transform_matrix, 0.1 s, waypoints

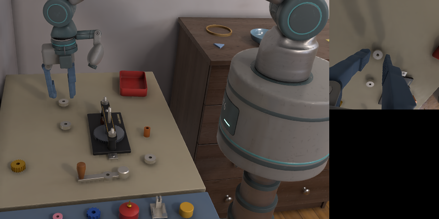R 621 -66 43, -7 -1 -100, -99 -12 7, 36. Base. Camera 523 991 652, -15 -84 -52, -99 11 10
matrix: 0.120 -0.990 -0.069 0.621 -0.993 -0.120 -0.006 -0.066 -0.002 0.069 -0.998 0.043; gripper: 0.036
base: 0.000 0.000 0.000

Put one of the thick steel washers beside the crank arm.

matrix: 0.137 -0.988 -0.074 0.603 -0.991 -0.136 -0.008 -0.045 -0.002 0.074 -0.997 0.083; gripper: 0.033
